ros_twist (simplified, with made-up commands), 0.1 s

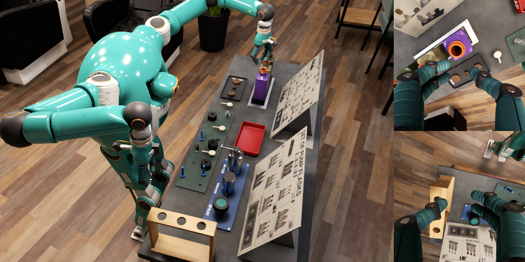R 269 -434 1092, 0 0 -100, -26 97 0, 36, tips 0 -27 145, 12 26 147, -12 26 147. L 464 412 1039, 2 6 -100, -58 -81 -6, 28, tips 0 23 145, 12 -22 146, -12 -22 146. Base. Camera 605 -985 1866, -23 69 -69, 95 31 0

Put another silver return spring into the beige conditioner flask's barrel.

right_twist: {linear: {x: 0.000, y: 0.000, z: 0.000}, angular: {x: 0.00, y: 0.00, z: 0.00}}
right_gripper: {position: 0.036}
right_thumb: {thumb_x: 0.000, thumb_y: 0.000, thumb_z: 0.000}
right_index: {index_x: 0.000, index_y: 0.000, index_z: 0.000}
right_middle: {middle_x: 0.000, middle_y: 0.000, middle_z: 0.000}
left_twist: {linear: {x: -0.079, y: -0.208, z: -0.088}, angular: {x: -0.10, y: -0.01, z: 0.00}}
left_gripper: {position: 0.028}
left_thumb: {thumb_x: 0.000, thumb_y: 0.000, thumb_z: 0.000}
left_index: {index_x: 0.000, index_y: 0.000, index_z: 0.000}
left_middle: {middle_x: 0.000, middle_y: 0.000, middle_z: 0.000}
cmd_vel: {linear: {x: 0.000, y: 0.000}, angular: {z: 0.00}}
